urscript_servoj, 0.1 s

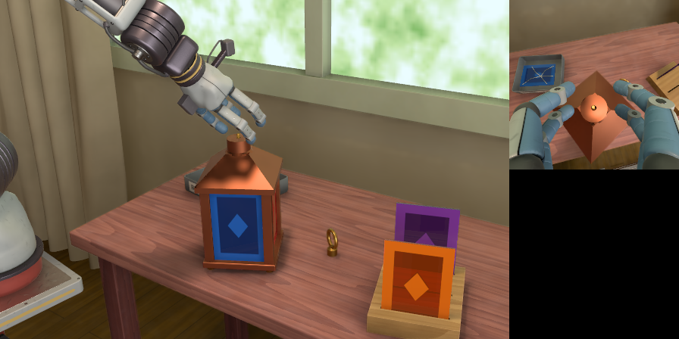R joints 41 -4 135 58 27 4, 710 -224 271, 64 -5 -76, -7 -100 0, 50, tips 18 -32 147, 18 34 147, -18 38 147, -18 -38 147. Torso joints 332. Base. Camera -28 -1025 658, 63 66 -40, 71 -70 -4
servoj([0.7215, -0.0675, 2.3517, 1.0142, 0.4774, 0.0773])
rq_move(153)
set_thumb([0.018, -0.032, 0.147])
set_index([0.018, 0.034, 0.147])
set_middle([-0.018, 0.038, 0.147])
set_ring([-0.018, -0.038, 0.147])
set_torso([0.332])
set_base([0.000, 0.000, 0.0000])

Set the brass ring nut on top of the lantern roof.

servoj([0.7373, -0.0729, 2.2462, 0.7448, 0.5760, 0.2304])
rq_move(193)
set_thumb([0.018, -0.022, 0.147])
set_index([0.018, 0.022, 0.147])
set_middle([-0.018, 0.026, 0.147])
set_ring([-0.018, -0.026, 0.147])
